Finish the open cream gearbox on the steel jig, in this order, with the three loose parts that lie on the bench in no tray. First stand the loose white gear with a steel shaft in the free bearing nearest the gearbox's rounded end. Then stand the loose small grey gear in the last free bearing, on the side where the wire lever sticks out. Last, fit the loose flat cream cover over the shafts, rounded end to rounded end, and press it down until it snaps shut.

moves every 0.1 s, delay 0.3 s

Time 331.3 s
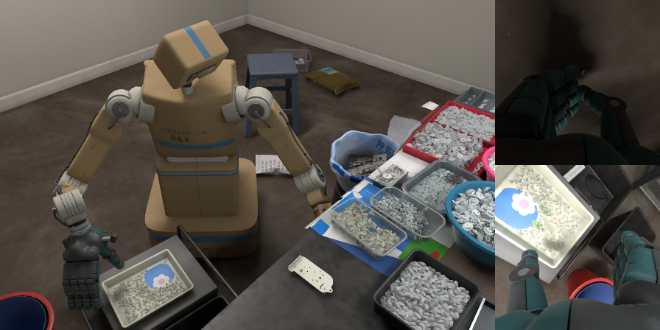C539 R392759425522591466476471407156t500404681i543593684m514593684r486593684l457593684e344739511 L583851458495600497418494443000t500511680i543492683m514492683r486492683l457492683e564746531

L500501492m500490500r500490500
hold
L500497501t500505500
hold
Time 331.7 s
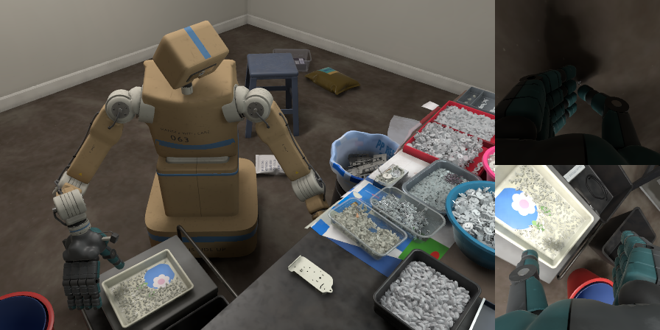C539 R392759425522591466476471407156t500404681i543593684m514593684r486593684l457593684e344739511 L584854451495600497416494446005t500516680i543485683m514485683r486485683l457485683e560744519

Li500499500m500499500r500499500l500499500
hold
hold
hold
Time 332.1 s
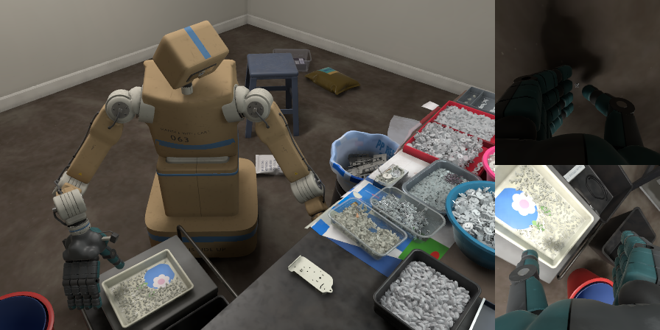C539 R392759425522591466476471407156t500404681i543593684m514593684r486593684l457593684e344739511 L584854450495600497416494447018t500524680i543479683m514479683r486479683l457479683e559744518

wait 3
L499502500t500499500i500502500m500502500r500502500l500502500
L497506500t500496500i500505500m500505500r500505500l500505500
L497506500
L498504500t500496500i500505500m500505500r500505500l500505500
L499502501t500496500
Lt500499500i500501500m500501500r500501500l500501500
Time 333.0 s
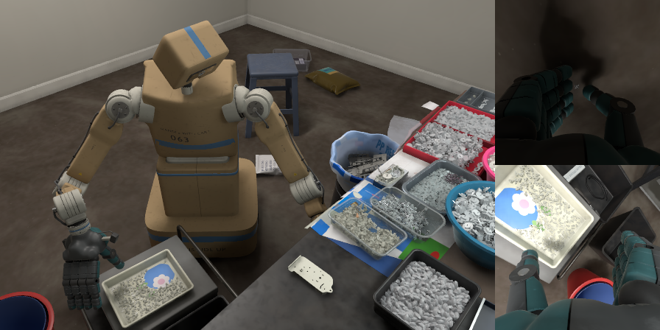C539 R392759425522591466476471407156t500404681i543593684m514593684r486593684l457593684e344739511 L583856450495600497416494447017t500524680i543481683m514481683r486481683l457481683e558743516

Lt500497500i500501500m500501500r500501500l500501500
Lt500497499
hold
Li500501500m500501500r500501500l500501500
